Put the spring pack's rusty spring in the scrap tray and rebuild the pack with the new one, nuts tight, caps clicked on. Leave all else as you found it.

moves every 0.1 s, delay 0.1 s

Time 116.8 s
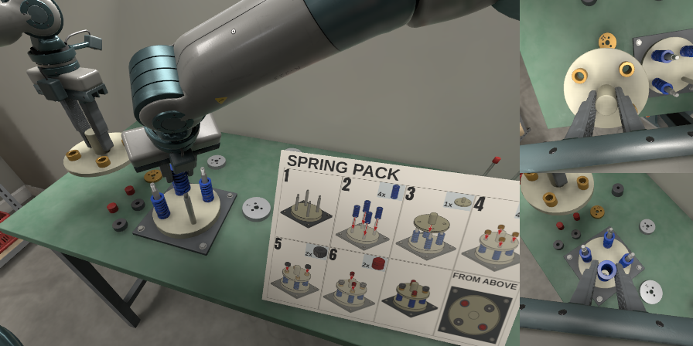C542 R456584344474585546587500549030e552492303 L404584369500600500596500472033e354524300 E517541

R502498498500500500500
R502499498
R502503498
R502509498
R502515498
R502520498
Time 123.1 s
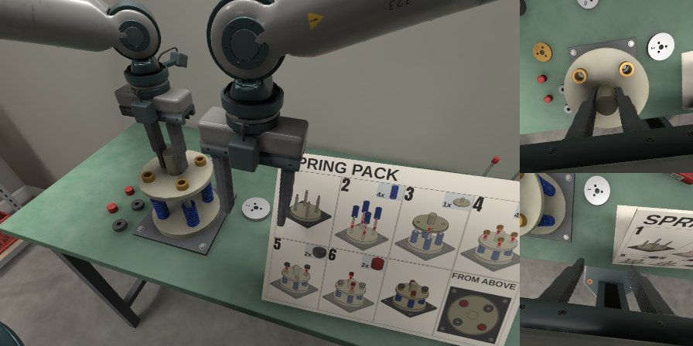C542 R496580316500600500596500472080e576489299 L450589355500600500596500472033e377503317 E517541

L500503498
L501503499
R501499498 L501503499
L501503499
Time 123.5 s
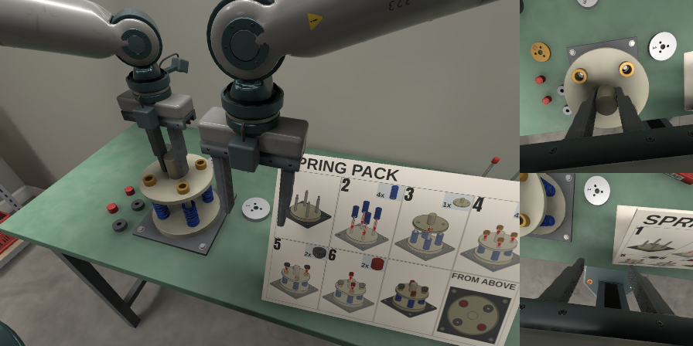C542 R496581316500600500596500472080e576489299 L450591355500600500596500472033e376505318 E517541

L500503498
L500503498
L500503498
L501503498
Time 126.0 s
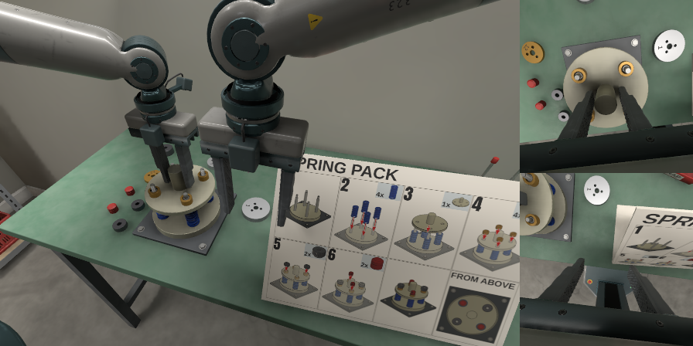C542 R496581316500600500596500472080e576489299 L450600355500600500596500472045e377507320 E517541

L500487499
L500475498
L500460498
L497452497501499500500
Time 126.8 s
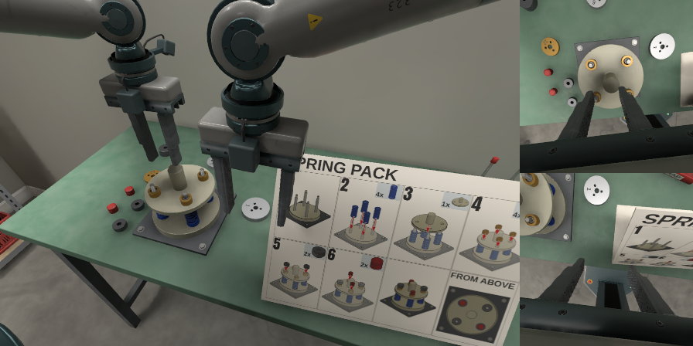C542 R496581316500600500596500472080e576489299 L445582354500600500598500478045e373503313 E517541

L465511488500479500500
L466515489500478500500
L466517489500478500500
L467517489500477501500
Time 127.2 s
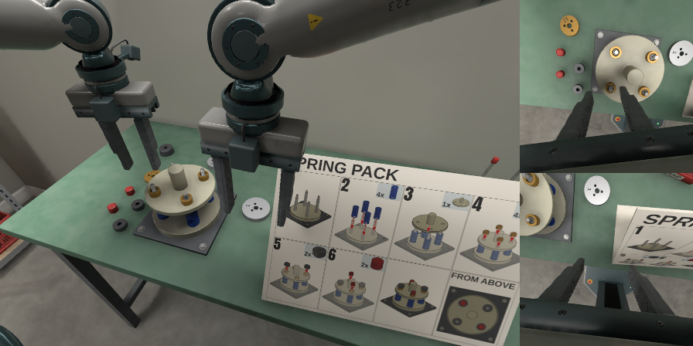C542 R496581316500600500596500472080e576489299 L432586350501600501600499505048e361511304 E517541

L467517489500477501500e473534482
L467517488500478501500
L467519489500478500500
L469522489500479500500
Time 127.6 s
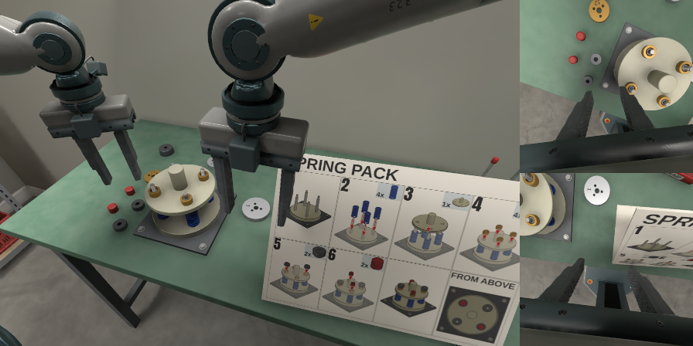C542 R496581316500600500596500472080e576489299 L421592347500600501595499531048e352523297 E517541

L471528490499480501500
L475534491499483501500
L481542493
L488547495
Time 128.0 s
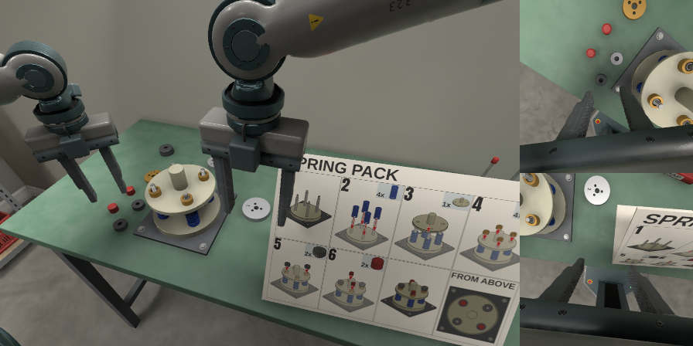C542 R496581316500600500596500472080e576489300 L413601344500600500588500548048e347535293 E517541

L494546497
L498541498
L500532498
L501524499501494500500
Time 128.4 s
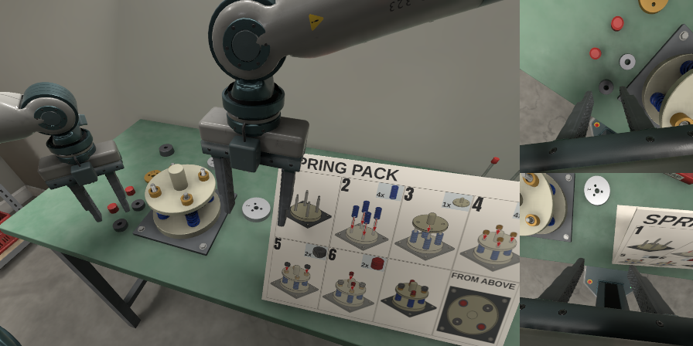C542 R496581316500600500596500472080e576489299 L411616344500600500587500550048e345544291 E517541

L501514499501475500500
L500506499501456500500
L500500499501443500500e500503500
L500498499501444500500
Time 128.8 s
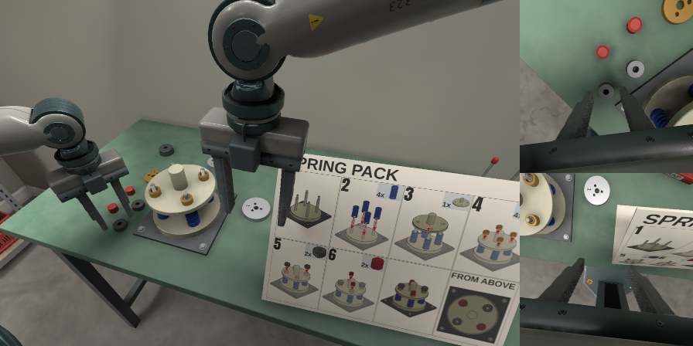C542 R496581316500600500596500472080e576489299 L411621344500600500568500574048e345545291 E517541

L501498499500461500500
L501499498500480500500
hold
hold
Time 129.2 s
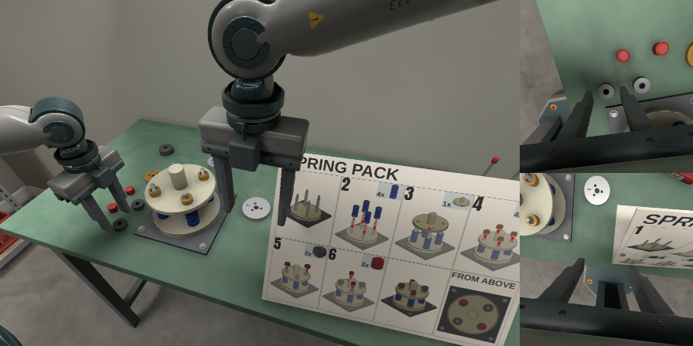C542 R496580316500600500596500472080e576489299 L411621344500600500531500595048e345545291 E517541

hold
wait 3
L500499500
hold
hold
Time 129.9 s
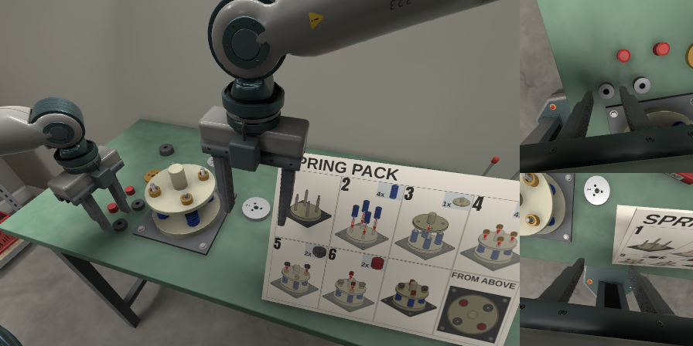C542 R496580316500600500596500472080e576489299 L411621344500600500531500595048e345545291 E517541

hold
L500507499
L500515499500499500497
L500519498
L500517498
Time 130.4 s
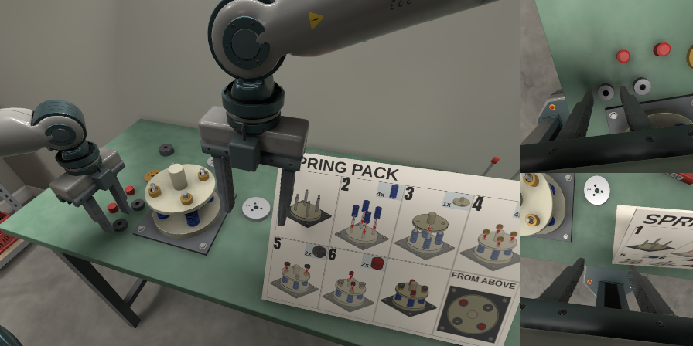C542 R496580316500600500596500472080e576489299 L411624344500600500530500595048e345545292 E517541

L501511498
L501505499
hold
L500499499500500500460
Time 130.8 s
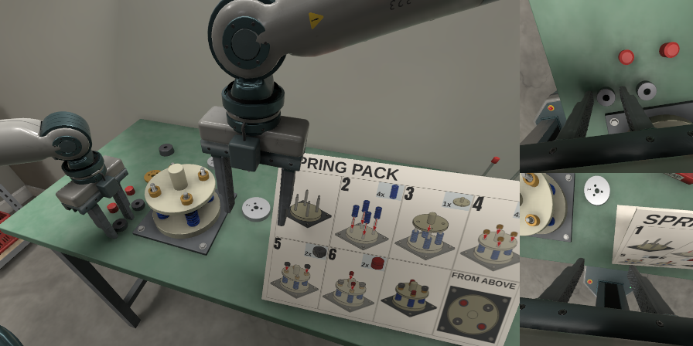C542 R496580316500600500596500472080e576489299 L411628344500600500530500595045e345545292 E517541

L500499499500500500460
L500499499500500500490
L500499498500500500490
L501499498500500500490
hold
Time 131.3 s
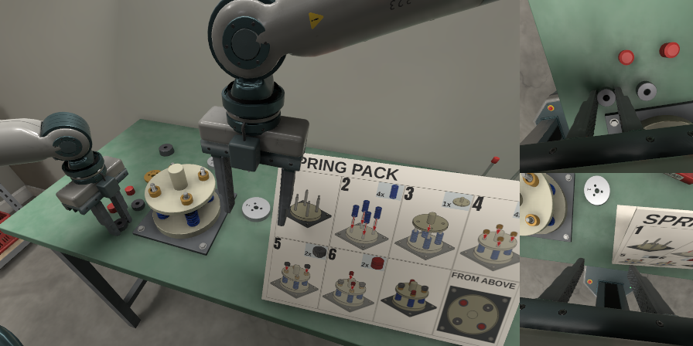C542 R496580316500600500596500472080e576489299 L411628344500600500530500595031e345545292 E517541

hold
hold
L500499499
hold
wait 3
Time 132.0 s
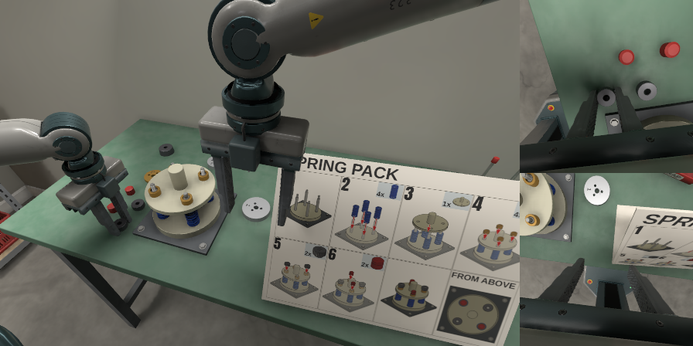C542 R496580316500600500596500472080e576489299 L411628344500600500530500595031e345545292 E517541

L500488499
L501476499
L501459499
L502446499
L505437500e502483502
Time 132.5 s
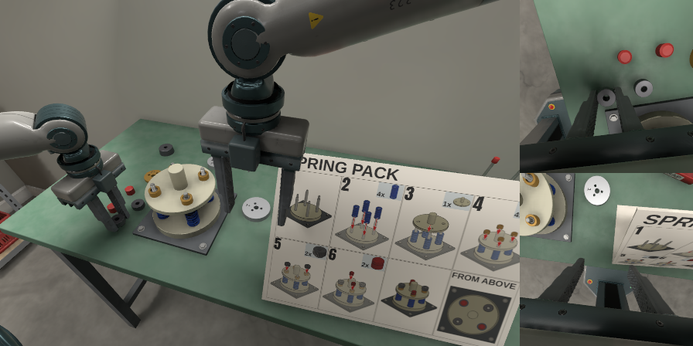C542 R496580316500600500596500472080e576489299 L411620344500600500530500595031e345545291 E517541

L510433501e507466507
L520436505
L531440509
L543449514500501500500
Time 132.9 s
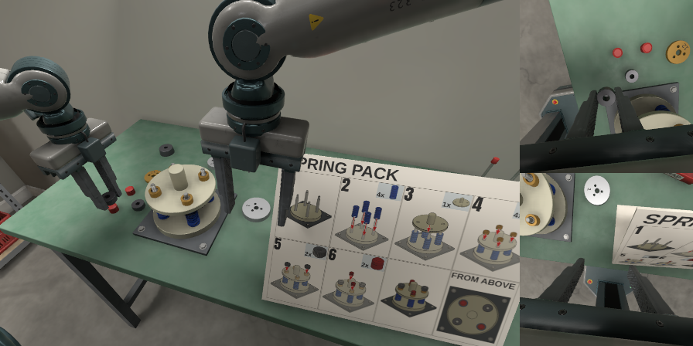C542 R496581316500600500596500472080e577489300 L413602345500600500530500595031e347537293 E517541

L552457517
L559468519e549438535
L562476521501501499500e553448537
L565483521e557457539
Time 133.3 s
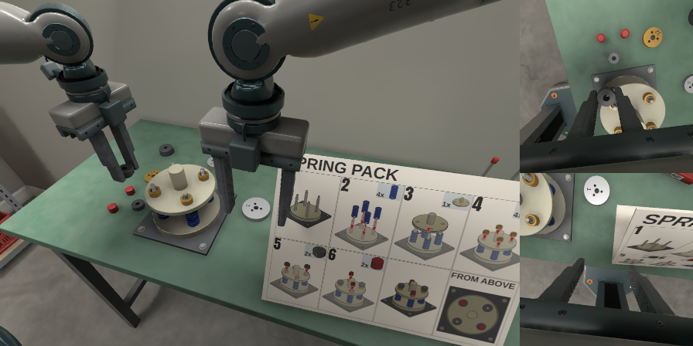C542 R496581316500600500596500472080e576489299 L428587350499600500531501595031e360511302 E517541

L566488522
L564493521501501499500
L559499520
L547510515
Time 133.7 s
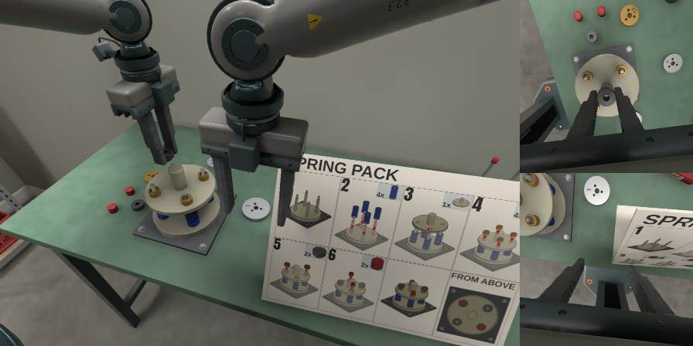C542 R496581316500600500596500472080e576489299 L452582359499600500532500595031e384495317 E517541

L533520511
L518526505
L508525502500500499500e507512514
L502516500
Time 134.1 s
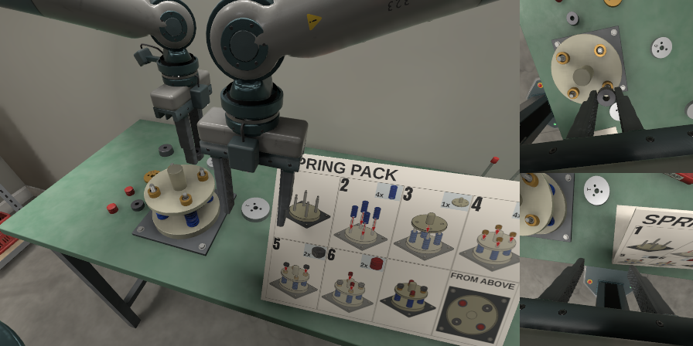C542 R496581316500600500596500472080e575489299 L462589362499600500532500595031e392495324 E517541

hold
hold
L501499498
hold
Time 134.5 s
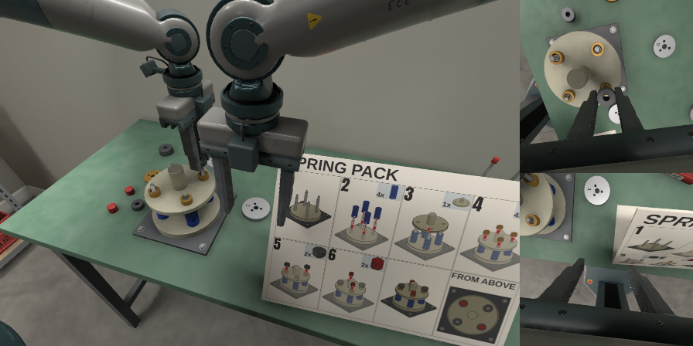C542 R496580316500600500596500472080e576489299 L463592363500600500532500595031e392496325 E517541

hold
L500504499
L500508499
L501511498
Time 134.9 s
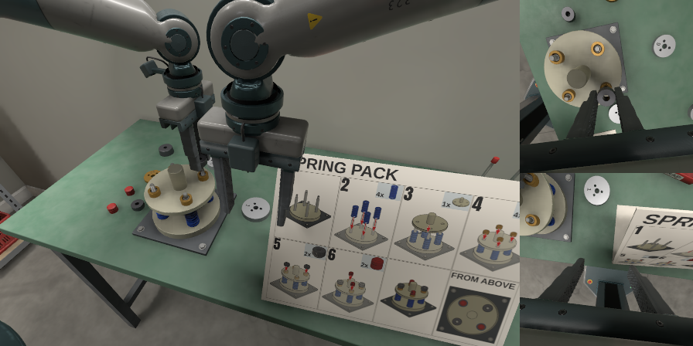C542 R496580316500600500596500472080e576489299 L463592363500600500532500595031e392496325 E517541

L501511498
L501510498
L500509499
L500506499
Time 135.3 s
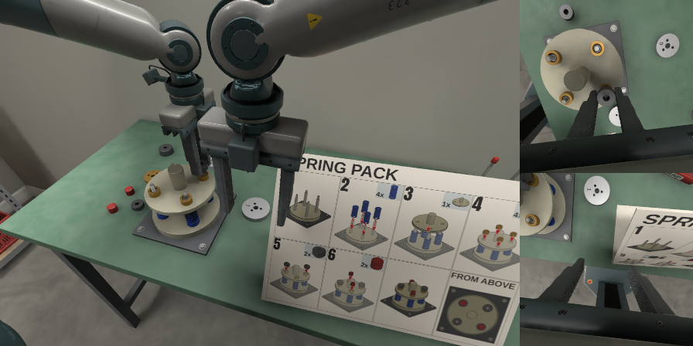C542 R496580316500600500596500472080e576489299 L463596362500600500532500595031e392498326 E517541

hold
hold
hold
L500501499500523500500
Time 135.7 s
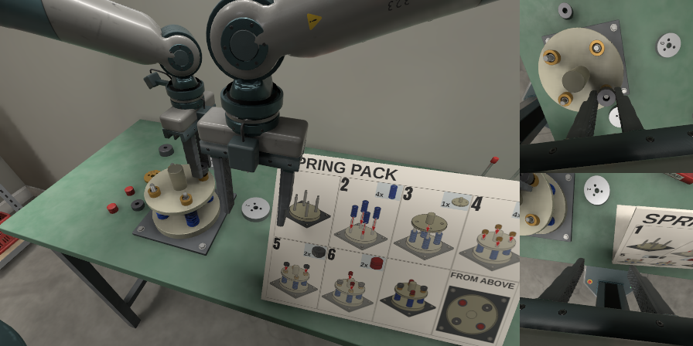C542 R496580316500600500596500472080e576489300 L463597363500600500532500595031e392498327 E517541

L500501499500545500500e493516506
L500501499500564500500
L500501499500570500500
L500501499500571500500e492520507
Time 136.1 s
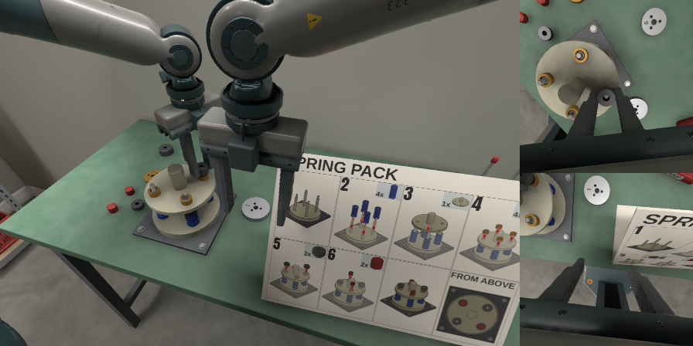C542 R496580316500600500596500472080e576489299 L463597362500600500573500569031e391501328 E517541

L500501500500572500500
L500501500500572500500
L500501500500572500500e494519507
L500501500500572500500
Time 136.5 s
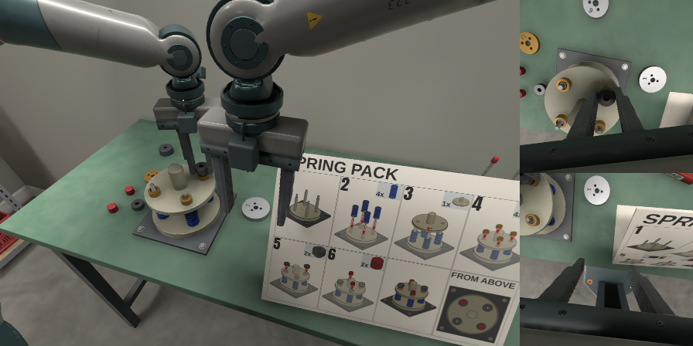C542 R496580316500600500596500472080e576489299 L463597363500600500599500484031e388508330 E517541

L500501499500572500500
L500501499500572500500
L500501499500572500500e496515505
L500501499500572500500
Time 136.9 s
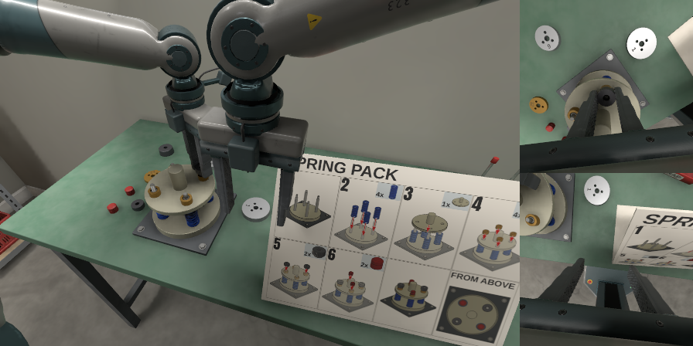C542 R496581316500600500596500472080e576489299 L463597362500600500564500423031e386511330 E517541

L500501499500572500500e496517505
L500501499500572500500
L500501499500571500500
L500501499500571500500
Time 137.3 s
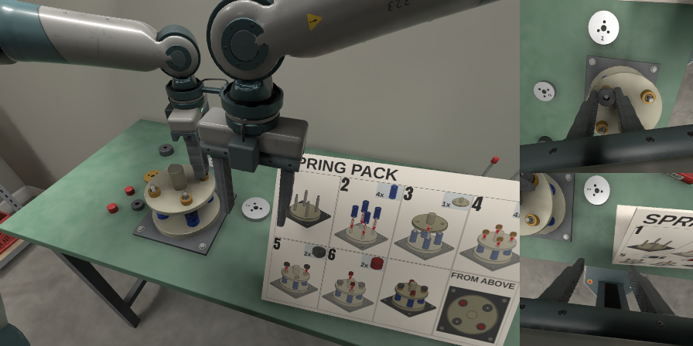C542 R496580316500600500596500472080e576489299 L463597362500600500478500402031e385516332 E517541

L500501499500570500500e501502502
L500501499500570500500
L500501499500570500500
L500501499500570500500
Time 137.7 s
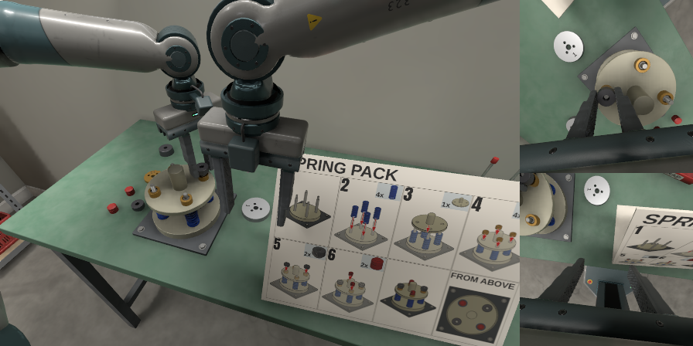C542 R496581316500600500596500472080e576489300 L463598363500600500415500448031e385517332 E517541

L500501499500570500500e500500500
L500501499500570500500
L500501499500569500500
L500501499500553500500
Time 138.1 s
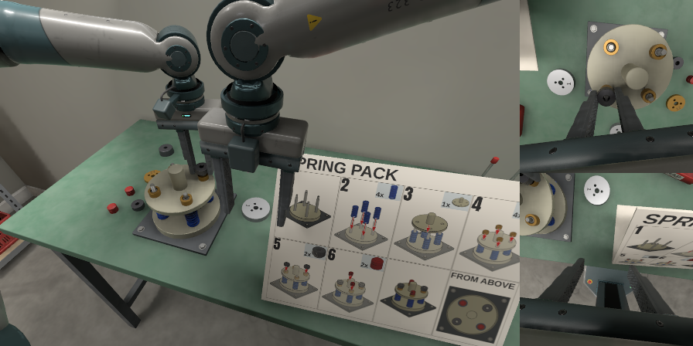C542 R496581316500600500596500472080e576489299 L463597363500600500401500514031e385517332 E517541

L500501499500531500500
hold
L500501499500504500500
hold
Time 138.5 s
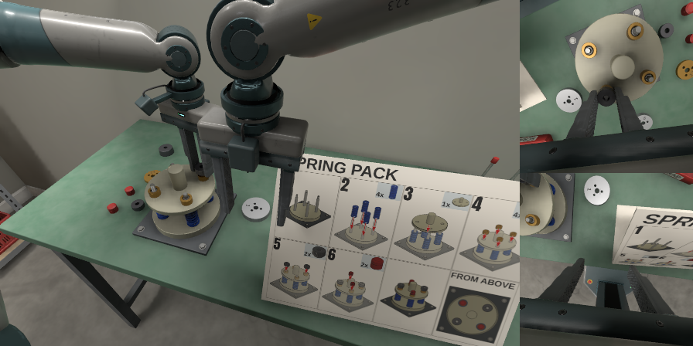C542 R496580316500600500596500472080e576489299 L463597363500600500413500549031e385517332 E517541

hold
hold
L500501499500500500514
L500500499500496500509
L500499499500477500500
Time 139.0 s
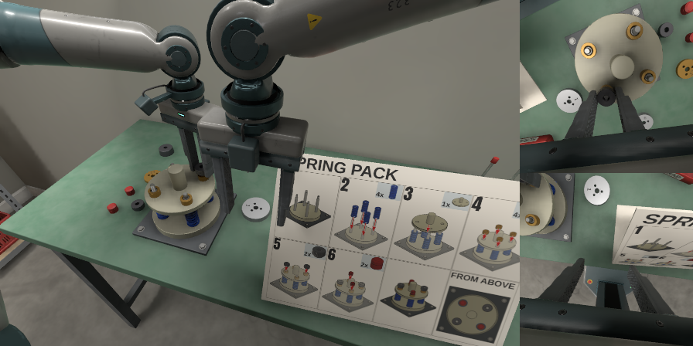C542 R496580316500600500596500472080e576489299 L463598363500600500413500549045e385517332 E517541

L500497499501456500500
L501498499501439500500
L501498499501432500500
L501499499500429500500e506488498
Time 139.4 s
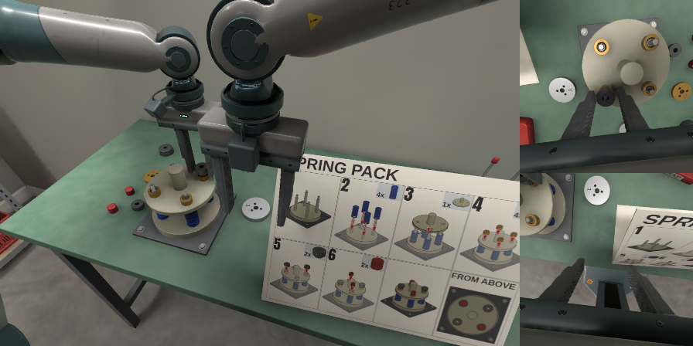C542 R496580316500600500596500472080e576489299 L463598363500600500401500513040e385515331 E517541

L500498499500428500500
L500499499500428500500
L501498499500429500500e506488498
L501499498500429500500
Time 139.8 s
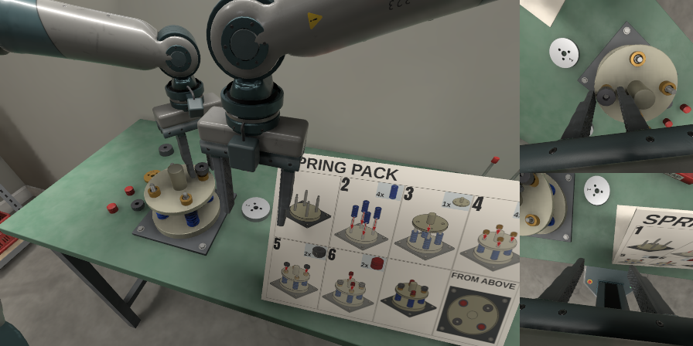C542 R496580316500600500596500472080e576489299 L463597363500600500423500436040e387510330 E517541

L501499498500429500500
L500499498500429500500
L500498499500429500500e508486497
L500498499500429500500
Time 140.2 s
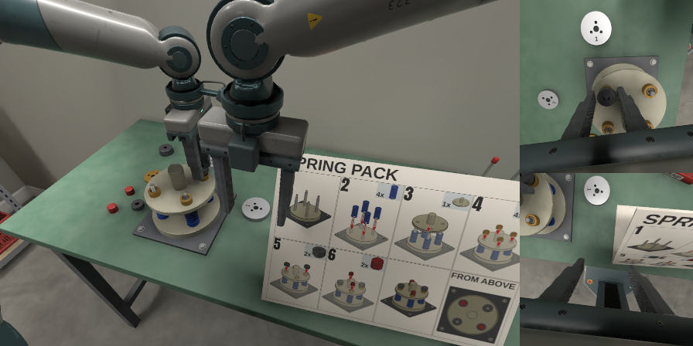C542 R496580316500600500596500472080e576489299 L463598362500600500493500400040e389505328 E517541

L501499499500429500500
L501499499500429500500
L501499499500429500500e512483496
L501498498500429500500
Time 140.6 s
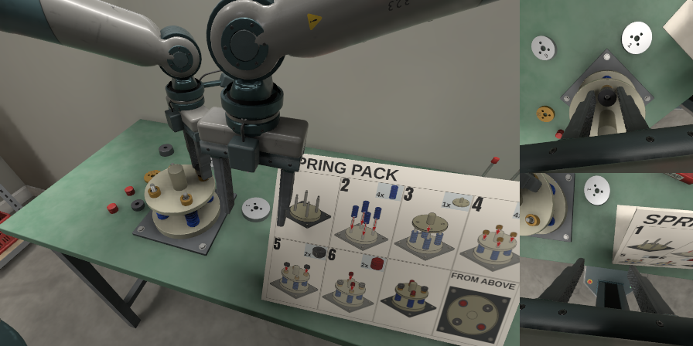C542 R496581316500600500596500472080e576489299 L463598363500600500575500434040e393498326 E517541

L500499498500429500500
L501498499500429500500
L501499499500429500500
L501498499500428500500
